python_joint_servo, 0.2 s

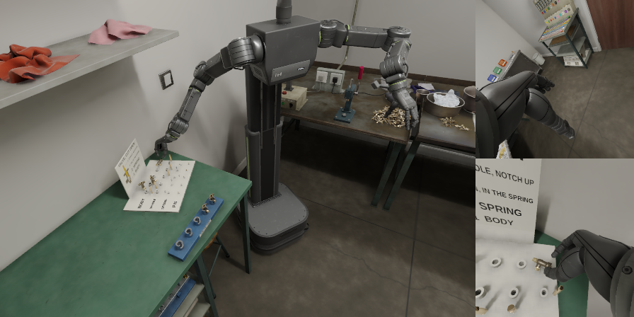R joints -64 12 44 93 1 -46 134, -95 -622 60, 25 -34 -91, -80 -60 0, 13, tips 13 22 104, 13 57 105, 5 37 62, -8 34 55, -18 33 50. L joints 80 60 -87 118 50 -69 64, 523 221 316, 0 0 -100, -100 0 0, 81, tips 13 10 103, 18 -89 104, 3 -90 105, -11 -90 102, -24 -88 86. Torso joints 930. Base. Camera 1047 -675 880, -71 30 -64, 44 90 -6
right.servo_j([-1.112, 0.205, 0.774, 1.621, 0.015, -0.807, 2.338])
right.gripper.move(0.013)
right.move_thumb(0.013, 0.022, 0.104)
right.move_index(0.013, 0.057, 0.105)
right.move_middle(0.005, 0.037, 0.062)
right.move_ring(-0.008, 0.034, 0.055)
right.move_little(-0.018, 0.033, 0.050)
left.servo_j([1.393, 1.055, -1.516, 2.054, 0.874, -1.199, 1.124])
left.gripper.move(0.081)
left.move_thumb(0.013, 0.010, 0.103)
left.move_index(0.018, -0.089, 0.104)
left.move_middle(0.003, -0.090, 0.105)
left.move_ring(-0.011, -0.090, 0.102)
left.move_little(-0.024, -0.088, 0.086)
torso.move(0.930)
base.move(0.000, 0.000, 0.000)

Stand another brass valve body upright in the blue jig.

right.servo_j([-1.108, 0.207, 0.773, 1.615, 0.015, -0.805, 2.338])
right.gripper.move(0.012)
right.move_ring(-0.009, 0.034, 0.055)
